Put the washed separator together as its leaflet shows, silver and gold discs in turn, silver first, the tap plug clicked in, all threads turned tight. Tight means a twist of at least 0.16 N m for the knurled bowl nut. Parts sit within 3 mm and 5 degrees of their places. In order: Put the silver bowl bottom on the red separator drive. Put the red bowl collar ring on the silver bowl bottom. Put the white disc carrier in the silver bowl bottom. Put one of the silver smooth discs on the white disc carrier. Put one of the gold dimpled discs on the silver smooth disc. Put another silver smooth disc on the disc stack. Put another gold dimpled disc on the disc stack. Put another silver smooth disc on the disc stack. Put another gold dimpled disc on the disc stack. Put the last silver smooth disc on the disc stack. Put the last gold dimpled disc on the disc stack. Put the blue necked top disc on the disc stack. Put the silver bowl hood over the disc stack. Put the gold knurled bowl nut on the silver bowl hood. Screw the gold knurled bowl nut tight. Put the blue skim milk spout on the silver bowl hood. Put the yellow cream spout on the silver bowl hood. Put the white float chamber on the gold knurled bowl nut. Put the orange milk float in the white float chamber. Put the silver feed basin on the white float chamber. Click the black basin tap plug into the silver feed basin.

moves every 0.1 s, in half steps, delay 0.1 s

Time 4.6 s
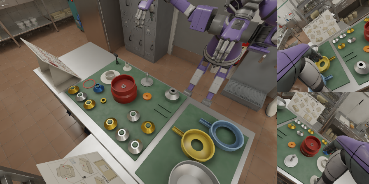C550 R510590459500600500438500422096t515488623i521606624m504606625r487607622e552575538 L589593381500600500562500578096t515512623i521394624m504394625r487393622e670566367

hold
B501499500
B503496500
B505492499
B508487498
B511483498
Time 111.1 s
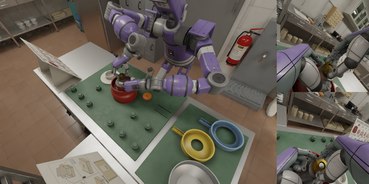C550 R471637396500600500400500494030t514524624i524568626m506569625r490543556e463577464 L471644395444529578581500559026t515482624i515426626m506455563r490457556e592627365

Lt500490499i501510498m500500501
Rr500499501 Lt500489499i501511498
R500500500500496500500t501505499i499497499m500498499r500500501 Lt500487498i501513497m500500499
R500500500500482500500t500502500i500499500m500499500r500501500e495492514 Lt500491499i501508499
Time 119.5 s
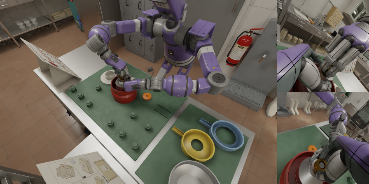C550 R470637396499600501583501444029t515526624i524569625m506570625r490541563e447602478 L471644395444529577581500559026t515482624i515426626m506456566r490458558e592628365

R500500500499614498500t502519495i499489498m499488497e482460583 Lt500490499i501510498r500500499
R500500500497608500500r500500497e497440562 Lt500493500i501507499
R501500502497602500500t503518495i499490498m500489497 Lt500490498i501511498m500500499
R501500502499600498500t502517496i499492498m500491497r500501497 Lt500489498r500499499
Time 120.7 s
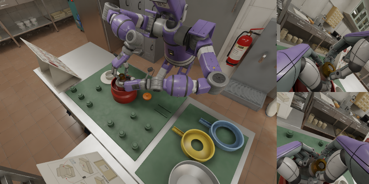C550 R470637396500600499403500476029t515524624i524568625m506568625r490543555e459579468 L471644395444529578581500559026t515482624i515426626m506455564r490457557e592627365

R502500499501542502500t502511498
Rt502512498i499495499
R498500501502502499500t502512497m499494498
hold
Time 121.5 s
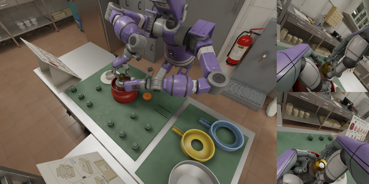C550 R471637396500600500401500489030t515524624i524569625m506569625r490543555e462578465 L471644395444529577581500559026t515482624i515426626m506456564r490458557e592627365

R500500500500416500500t500499500i500502500m501502500e456506565
R500502500500388500500t500498500i500502500m500502500
R500500503499378498500t499498500i500503500m500503500e442532596
R500500503499380498500t500496500i500504500m500504500r500499503
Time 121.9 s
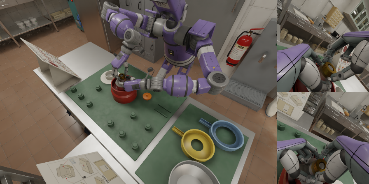C550 R471637396500600500432500426035t515522624i524571625m506572625r490543555e452582481 L471644395444529577581500559026t515482624i515426626m506456564r490458557e592627365

R500498500499388498500r500499505 Lt499492499i501509498
R499500498500392500500m500502500r500499506e470546547 Lt499493499i501507499
R499500498499398498500i500501500m500501500r500499506
R499500498499400498500r500499505 Lt500491499i501509499
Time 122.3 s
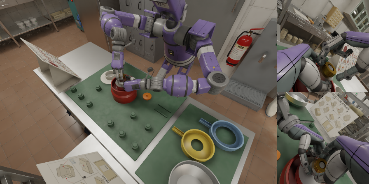C550 R470637396499600500503501400041t515519624i524575625m506575625r490541562e445591491 L471644395444529577581500559026t515482624i515426625m506456564r490458557e592627365

R497502500499400498500r500499504 Lt500489499i501511498m500499499r500500499
R499500498500396500500 Lt500488498i501513497
R499500498500392500500 Lt499493499i500508499
R500500497500386500500 Li500507499
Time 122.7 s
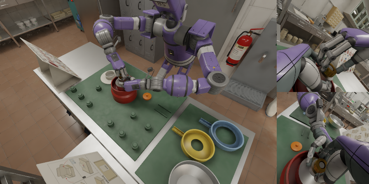C550 R470637396500600500570500428042t515519624i524575625m506575625r490540566e445602483 L471644395444529577581500559026t515482624i515427625m506455564r490458556e592627365

R500500497500382500500 Lm500501501r500500501
R502500499500388500500e551502392 Lt499492499i501508499
R502500499500408500500 Lt499490498i501510498m501500500r500499500
R500500500501446502500 Lt500489498m500499499
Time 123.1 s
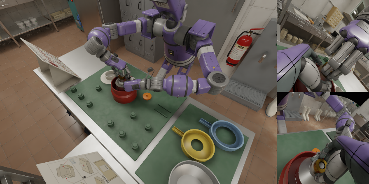C550 R470637396501600499600499496042t515519624i524575625m506575625r490540566e454604463 L471644395444529577581500559026t515482624i515426625m506456564r490457557e592627365

Lt500488498i502512498
Lt499490498i501511498r500500499
R498500501501500502500 Lt499494499i500507499
Li500507499r500501500
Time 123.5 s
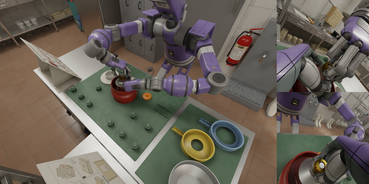C550 R470637396501600500600499505042t515519624i524575625m506575625r490540566e456604460 L471644395444529577581500559026t515482624i515427625m506455563r490457556e592627365

Lt500493499m500501501r500501501
Rt500503500i500497500m500497500 Lt500490499i502510498
R500500500500504500500t500505500i500495500m500495500 Lt500488498i502512498m500501500
R500500500500508500500t500505500m500495500 Lt500490498i501510498m500500499r500499499
Rt500504500i500495500m500495500 Lt499491499i500508499
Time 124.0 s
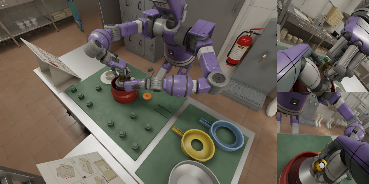C550 R470637396500600500600500502033t515523624i524571625m506571625r490540566e456604461 L471644395444529577581500559025t515482624i516427625m506456564r490457557e592627365

R500500500498508501500i499499500m500499500 Lt499490498i500510498m500499499
R500500500500532500500t501510498i499495499m500495498r500500498 Lt499488498i501513497
R500502500500560500500t502519495i499492498m500492497r500500497e463498558 Lt499490499i501511498
R498502501500590500500t502519495i499491498m500491497 Lt500492499i501508499
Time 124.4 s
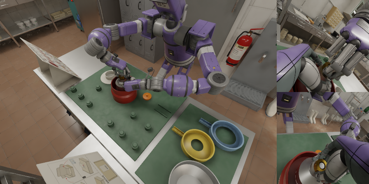C550 R470637396500600500598500480029t515525624i524569625m506569625r490540564e451604467 L471644395444529577581500559026t515482624i515427625m506455563r490457556e592627365

R498500501500608500500t502518495i499490498m499490497r500500497 Lt500490499i501509499
R498500501500616500500t502517496m499491497r500500497e466478598 Lt500489498i501511498
R500500500497616500500t502515496i499492498m500492498e479460588 Lt500493499i501508499
R500500500497608500500t502514497r500500497e495440564 Lt499493499m500500501
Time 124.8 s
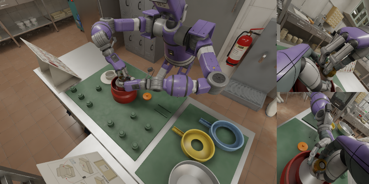C550 R470637396499600501555501416028t515525624i524569625m506569625r490540561e444600486 L471644395444529577581500559026t515481624i515426626m506455563r490457556e592627365

R500500500499602498500t501512497i499493498m500494498 Lt499494499r500501501
R500500500500600500500t501511498i499494499r500501497 Lm500501502
R500502500500598500500t501510498i499495499m500495499 Lt499492499i500509498m500501501
R500502500500604500500t501509498r500501498 Lt499494499i500508498
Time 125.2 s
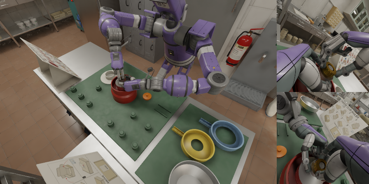C550 R470637396500600500487500401029t515525624i525569625m506569625r490541557e446588490 L471644395444529578581500559026t515481624i515426626m506456564r490458557e592627365

R500502500500610500500r500501499 Lr500500501
R502502499500616500500t501508498i499496499m500495499r500501499 Lt500492499i501509499
R502500499500622500500m499496499r500501499 Lt500488498i502512498r500499500
R499500498500614500500e557472410 Lt500485497i502515497m500499499r500499499
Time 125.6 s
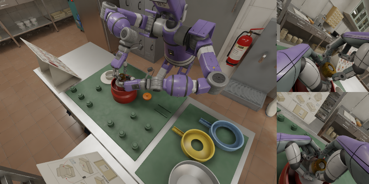C550 R471637396500600500419500441029t515525624i524569625m507569625r490542556e454580477 L471644395444529578581500559025t515481624i515426625m506456564r490457557e592627365

R500500500500604500500t501509498i499495499m500495498 Lt500483497i501517496
R502500499501582502500t502511498 Lt500482497i501519496
R500500500501544502500t502512497i499494499 Li502519496m500500499r500500499
R500500500500516500500 Lt500483497i502517496
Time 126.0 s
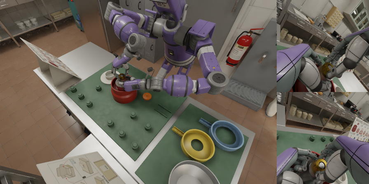C550 R471637396500600500400500494029t515525624i524569625m507569625r490543556e463578464 L471644395444529578581500559025t515481624i515427625m506455563r490457556e592627365

Lt500485497i502515497
Rt501511498 Lt500487498i502513497
R500500500500494500500t501507499i499496499m500497499 Lt500489498i502512498
R500500500500478500500t500502500i500499500m500499500 Lt500492499i501509499
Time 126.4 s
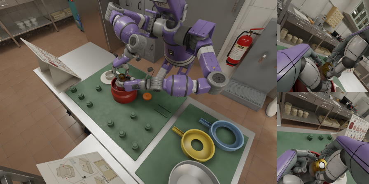C550 R471637396500600500400500494029t515524624i524569625m507569625r490543556e463578464 L471644395444529578581500559025t515481624i516427625m506455563r490457556e592627365

R500500500500454500500t500499500i500501500m500501500e478498534 Lt499496499i500505499m500500501r500500501
R500500500500420500500t499499500i500502500m500502500 Lt499495499m500501502r500501502
R498502501500392500500t499498500i500502500m500502500e445516586 Lm500501503
R500502503499380498500t500498500i500503500m500503500 Lt499493499i500507499r500501502
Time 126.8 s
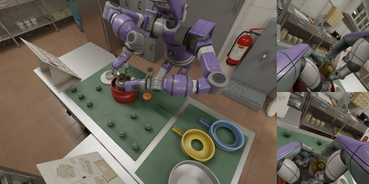C550 R471637396500600500416500445034t516522624i524571625m507571625r490543556e455580475 L471644395444529577581500559026t515482624i515426625m506456565r490458557e592627365

R501500502499378498500t500496500i500505500m500504500r500499502 Lt500489498i501511498m500500501r500500501
R500500500499386498500m500504500r500499505e460546570 Lt500486498i502514497m500499499r500500499
R497500500500392500500i499502500r500499506 Lt500484497i502517496m500499498r500499498
R497498500499398498500r500499506 Lt500482497i502518496
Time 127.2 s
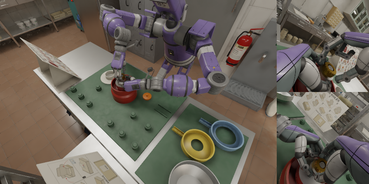C550 R471637396499600501483501401042t515519624i524575625m507575625r490542560e446588490 L471644395444529577581500559025t515481624i516427625m506455565r490458557e592627365

R499498498499400498500r500499505 Lt500481496i502519496m500500498
R499500498499398498500r500499504
R499500498500394500500 Lt500484497i501516497r500500499
R499500498500392500500 Li501517496
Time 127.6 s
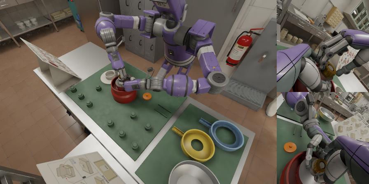C550 R470637396500600500553501415042t515518624i524575625m507575625r490540566e444600487 L471644395444529577581500559025t515481624i515427625m506455563r490457556e592627365

R499502498500386500500 Li501516496
R500502497500380500500 Lt500490498i502510498
R500500497500386500500e552502389 Lt500489498i502511498
R502500499500404500500 Lt499491499i501509499
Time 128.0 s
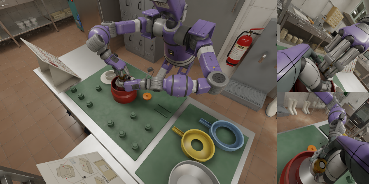C550 R470637396501600500598499479042t515518624i524575625m507575625r490540566e451605467 L471644395444529577581500559026t515482624i516427625m506455563r490457555e592627365

R501498502501442502500 Lt499493499i500507499
R500500500501478502500 Lt499491499i500509499r500500501
Lt499493499i500507499m500500501
Li501507499
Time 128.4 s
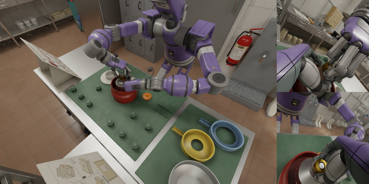C550 R470637396501600500600499505042t515518624i524575625m507575625r490540566e456604460 L471644395444529577581500559026t515482624i515426626m506455563r490457556e592627365

R500500500t500503500i500497500m500497500
R500500500501504502500t500505500i500495500m500495500 Lt500494499m500500501r500501501
R498500501501508502500i500495500m500495500 Lm500501502
Rt499505500i500495500m500495500 Lt499494499r500501501
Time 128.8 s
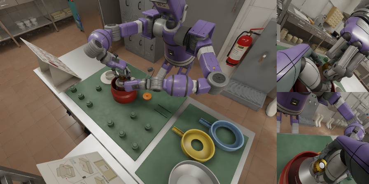C550 R470637396500600501600500503034t516522624i524571625m507571625r490540566e456604461 L471644395444529577581500559026t515482624i515426626m506455564r490458557e592627365

R500500500498508501500i500498500m500498500
R500500500498528501500t501511498i499495499m500495498r500500498 Lt499493499
R500500500500556500500t502519495i499491498m499492497r500500497e466500561
R498500501500588500500t502517495i499492498 Lt499492499m500499499r500499500
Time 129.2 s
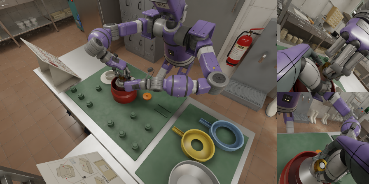C550 R470637396499600500598501482029t515525624i523569625m507570625r490540564e452604467 L471644395444529577581500559026t515482624i515426626m506456565r490458558e592627365

R500500500500608500500t502516496i499491498m499491497r500500497e454486602 Li500508499
R500500500499616498500t502514497r500500497
R500500500499614498500t501512497i499492498m500492498 Lt500490499i501510498m500500499r500500499
R500500500497608500500t501512497i499493498m500493498r500500497e493446568 Lt500489498i502512497
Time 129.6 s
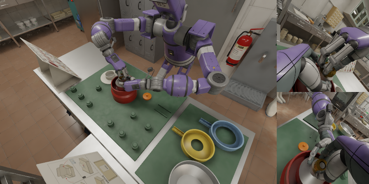C550 R470637396500600501557501418029t515525624i524569625m506569625r490540561e444601485 L471644395444529578581500559026t515481624i515426626m506455564r490457557e592628365

R500500500497604500500t501511498i499494499m500494499 Lt500491499i501510498m500500499
R501500502499600498500t501510498i499495499r500501497 Lt499494499i500507499
R500500500500602500500 Lt499491499i500510499
R500502500500602500500t502509498m500495498 Lt499489498i501512498
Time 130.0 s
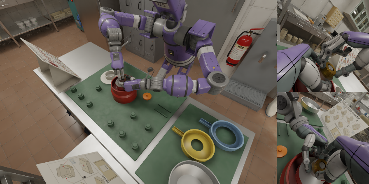C550 R471637396500600500488500401029t515525624i523569625m506569626r490541557e446588490 L471644395444529578581500559026t515481624i515426625m506455564r490457557e592628365

R500502500500608500500t502508498i500495499r500501499 Lt500487498i502514497
R499500498500614500500i500496499 Lt500486498i502514497m500500499
R500500497500620500500r500501499e553460410 Lr500499499
R500500497500620500500t501511498i499495499 Li501514497
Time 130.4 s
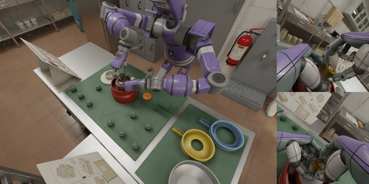C550 R470637396500600500421500439030t515524624i524568625m506569625r490542556e454580477 L471644395444529578581500559025t515481624i516427625m506455563r490457556e592627365

R502500499500606500500t501513498i499494499m500494499 Lt500489498i501512498
R500500500500582500500t501514497e545492436 Lt499493499i500507499
R500500500501548502500r500501500 Li500508499
Rt501507498i499496499m500496498 Lt500491498i501509498
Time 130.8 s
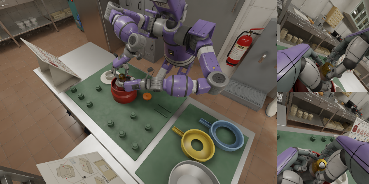C550 R471637396500600500400500494029t515525624i524568625m507569626r490543556e463577464 L471644395444529578581500559026t515482625i515426626m506455563r490457556e592627365

R500500500500502500500t501506499i499497499m499496499r500500501 Lt500490498i501510498
Rt502505499m499497499r500499502 Lt500489498i501511498
R500500500500496500500t501504500i500498500m500498500 Lt499493499i500507499
R500500500500480500500t500501500i500499500m501499500r500500499 Lt500490499i501510498
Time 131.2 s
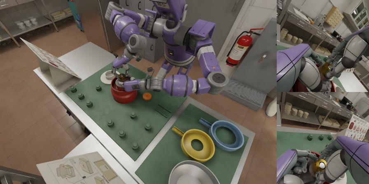C550 R471637396500600500400500494031t515524625i524569625m506569625r490542558e463577464 L471644395444529577581500559026t515482624i515427625m506455563r490457556e592627365

R500500500500458500500t499500500i500501500m501501500r500501498 Lt500492499i501508499m500500501
R500500503500424500500t499499500i500501500m500502500 Lr500501501
R500502503499394498500t499499500i500502500m500503500e444518585 Li500507499
R500502503500378497500t500497500i500502500m500503500 Lt499493499
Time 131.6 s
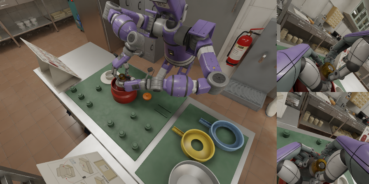C550 R471637396500600500415500448034t515522625i524571626m507571626r490543556e456579475 L471644395444529577581500559026t516482624i516426626m506455563r490457556e592627365

R498500501499376498500t500496500i500505500m500504500r500499502e447542590
R497500500499384498500r500498506
R500498500499394498500r500497507 Lt500492499i501508499m500500501
R499498498499396498500r500498506
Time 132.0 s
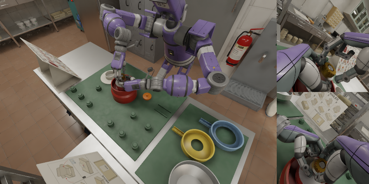C550 R471637396500600501481501402042t515519625i524575626m507575626r490541561e446589489 L471644395444529577581500559026t515482624i515426625m506455564r490457557e592627365

R499500498497398500500r500499504 Lt500493499i501507499
R497500500499400498500r500500503 Lr500500501
R497500500500398500500
R499500498500394500500 Lt499493499
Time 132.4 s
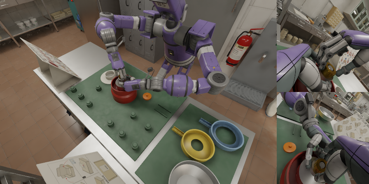C550 R470637396500600501551501414042t515519625i524575626m507575626r490540565e444600487 L471644395444529577581500559026t515482624i515426626m506455564r490457557e592627365

R500502497500386500500e522530413
R500502497500380500500
R500500497500388500500
R502500499500400500500e556496401
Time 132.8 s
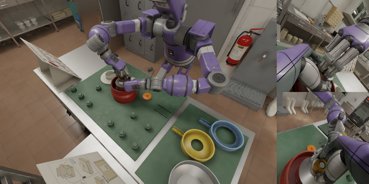C550 R470637396501600500597499478042t515519625i524576626m507575626r490540566e451605468 L471644395444529577581500559026t515482624i516426626m506455564r490457557e592627365

R500500500500438500500
hold
hold
hold
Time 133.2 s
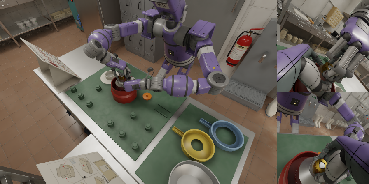C550 R470637396501600500600499505042t515519625i524576626m507575626r490540566e456604460 L471644395444529577581500559026t515482624i516426626m506455564r490457557e592627365

R500500500501504502500t500503500i500497500m499497500
R500500500501506502500t500506500i500494500m499494500
Ri500494500
R500500500500508500500t500502499i500498499m500498499
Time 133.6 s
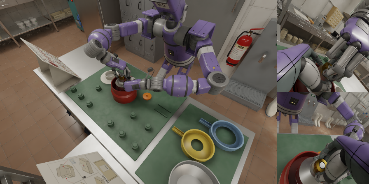C550 R470637396500600500600500502033t515523625i524570626m506571626r490540566e455604461 L471644395444529577581500559026t515482624i516426626m506455564r490457557e592627365

R502500499500530500500t501507498i499497499m500496498r500500499
R500500500500558500500t501512497i499495499m500494498r500500497
R498500501498586501500t502518495i499491498m500492497e453496588
R498500501498608501500t502521494i499490497m500491497r500500497
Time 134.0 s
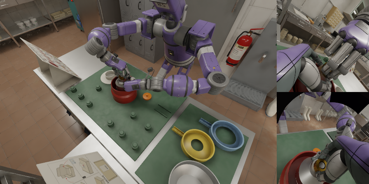C550 R470637395500600500594501466029t515526624i524569625m506569625r490540563e449604471 L471644395444529578581500559026t515482624i516426626m506455564r490457557e592627365

R500500503500616500500i499489497m500490497r500500497
R501500502499616498500t502519495m500491497e479460586
R500500500499608498500i498490498r500500497
R500500500497602500500t503518495i498491498e506438541
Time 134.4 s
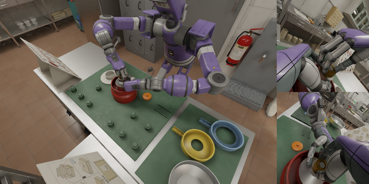C550 R470637396500600501541501409028t514526624i524569625m506569624r490540560e444597488 L471644395444529578581500559026t515482624i516426626m506455564r490457557e592627365

R500500500500602500500t504517496i498492498m500492498r500501497
R501500502500600500500t503515496m500493498 Lt500492499i500509498
R502500499500602500500i499493498 Lt500490499i500510498m500500499r500500499
R502500499500610500500t502513497m500494498r500501499 Lt500493499i500508499
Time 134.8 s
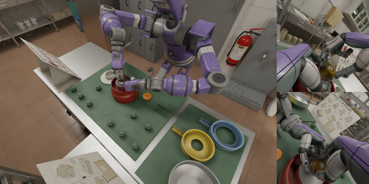C550 R470637396500600500471500404028t515526624i524569625m506569625r490541557e448586489 L471644395444529578581500559026t515482624i515427625m506455564r490457557e592627365

R502500499500616500500i499493499 Lt500492499i501508499
R500500497500622500500r500501499
R500500497500618500500t503513497r499501499e559468406 Lt500493499i501507499m500500501
R500500500501604502500 Lr500500501
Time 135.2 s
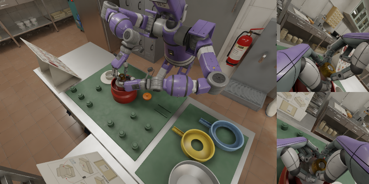C550 R471637396501600499410500457029t514525624i524569625m506569625r490543556e457578473 L471644395444529578581500559026t515482624i515426626m506455564r490457557e592627365

R500500500501584502500t503512497
R500500500501550502500i499494499m500495499
Rt502511498 Lt500492499i501509498
Ri499495499 Lt500490499i501511498m500500499r500500499
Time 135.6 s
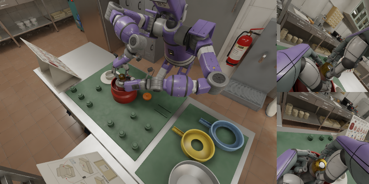C550 R471637396499600500400499495029t515525624i524569625m506569625r489543556e463578464 L471644395444529578581500559026t516481624i516426626m506455564r490457557e592627365

Rt502510498m500496499 Lt499492499i500509498
R502500499502496499500t501507498i499497499m500498499 Lt499491498i500510498
R500500500502482499500t500502500i500499500m500499500 Lt499493499i500508499
R500500500500460500500t500499500i500501500m500501500 Lt500492499i501509499
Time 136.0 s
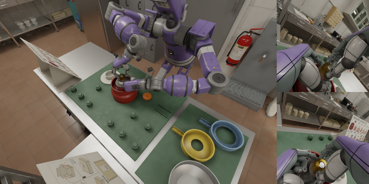C550 R471637396500600500401500490030t515524624i524569625m506569625r489543556e463578465 L471644395444529578581500559026t515482624i515426625m506455564r490457557e592627365

R498500501499426498500t500499500i500501500m500501500e463502558 Lt500489498i502511498
R500500500499398498500t499498500i500502500m500502500 Lt500487498i502512498
R500500503500386500500t499498500i500503500m500502500 Lt500486498i501513497m500500499
R500500503500382500500t499496500i500505500m500505500r500499502e448540587 Lt500489498i501511498r500499499
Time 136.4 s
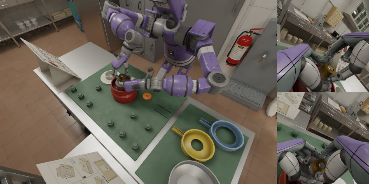C550 R471637396500600500426500432035t515522624i524572626m506571625r489543556e453581479 L471644395444529577581500559025t515481624i516427625m506455563r490457557e592627365

R500500500499386498500t500496500r500499505 Lt499493499i500507499
R500500500499392498500 Lm500500501r499500500
R497500500499398498500r501499505e475548534 Lr500501501
R496500498499402498500r501499505 Lt500493499m500500502
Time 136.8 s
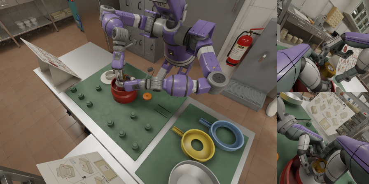C550 R471637396500600501495501400042t515518624i524576626m506575625r489542561e446590491 L471644395444529577581500559026t515482624i515426625m506455563r490457556e592627365

R498498497499398498500r501499505e483584480
R499500498500394500500r500499503e491604452
R498504501500390500500 Lt500494499i501507499r500500501
R500502500500398500500 Lt499494499
